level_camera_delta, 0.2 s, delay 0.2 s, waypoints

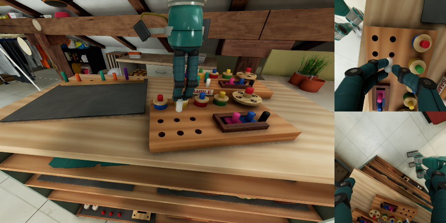R 386 -97 -123, 0 100 1, -85 0 -53, 126, tips 0 -75 146, 12 74 147, -12 74 147. L 29 120 241, 0 100 1, -11 -1 99, 5, tips 0 11 145, 12 -11 147, -12 -11 146. Base. Head 46 36. Camera 239, 0 59 81, 100 0 0

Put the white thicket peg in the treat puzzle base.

R500501501500500501500 L539516468499500500495t500491496i500507498m500508497 B501500500 E500500
